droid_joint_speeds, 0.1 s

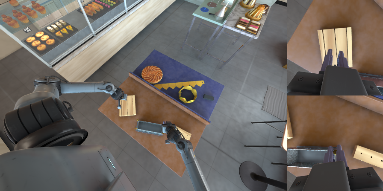R joints 31 23 -76 84 -26 -37 55, 424 29 159, 31 41 -86, 76 -64 -3, 12. L joints -19 59 -20 106 -40 -48 122, 300 428 173, 20 16 -97, 62 -78 0, 17. Torso joints 712. Base. Camera 199 45 1022, 27 31 -91, 75 -66 0

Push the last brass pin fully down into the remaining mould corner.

[-0.04, -0.05, -0.07, -0.16, 0.15, 0.10, -0.10, 0.92, -0.01, 0.01, 0.00, 0.01, 0.00, 0.00, 0.01, 0.81, -0.001, 0.000, 0.000, 0.00]
